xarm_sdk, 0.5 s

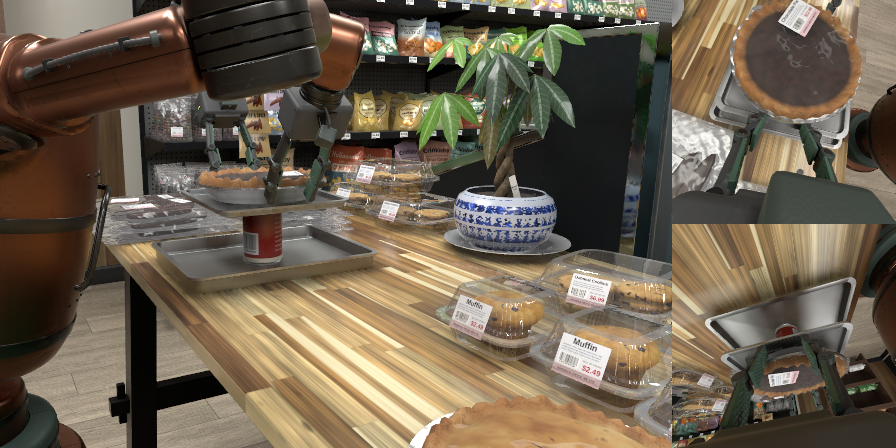R 522 -156 157, 0 54 -84, -100 0 0, 60. L 522 98 153, 0 -54 -84, -100 0 0, 59. Camera 79 -1080 319, 48 85 -21, 87 -49 1
right.set_servo_cartesian([521.6, -155.7, 157.2, 179.7, 32.8, -90.3])
right.set_gripper_position(368)
left.set_servo_cartesian([521.7, 98.4, 153.4, 179.9, -32.5, -90.0])
left.set_gripper_position(365)

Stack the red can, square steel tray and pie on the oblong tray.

right.set_servo_cartesian([523.7, -153.9, 148.2, 179.9, 33.2, -90.3])
right.set_gripper_position(367)
left.set_servo_cartesian([522.9, 97.1, 146.1, 180.1, -33.0, -90.1])
left.set_gripper_position(364)
